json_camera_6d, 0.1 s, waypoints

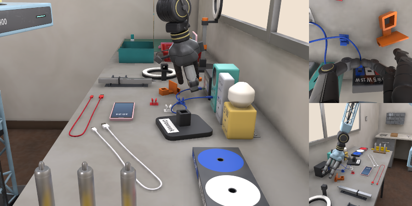R 133 -51 1050, 27 86 43, -6 -43 90, 0, tips 0 -11 158, 30 100 174, 0 10 161, -30 101 174. Camera 351, 1 -94 -34
{"arm": {"position": [0.133, -0.051, 1.050], "rotation": [-0.961, 0.271, 0.060, -0.064, -0.427, 0.902], "gripper": 0.000, "thumb": [0.000, -0.011, 0.158], "index": [0.030, 0.100, 0.174], "middle": [0.000, 0.010, 0.161], "ring": [-0.030, 0.101, 0.174]}}

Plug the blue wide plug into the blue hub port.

{"arm": {"position": [0.139, -0.053, 1.049], "rotation": [-0.961, 0.269, 0.058, -0.066, -0.428, 0.901], "gripper": 0.000, "thumb": [0.000, -0.008, 0.156], "index": [0.030, 0.101, 0.174], "middle": [0.000, 0.004, 0.157], "ring": [-0.030, 0.101, 0.173]}}
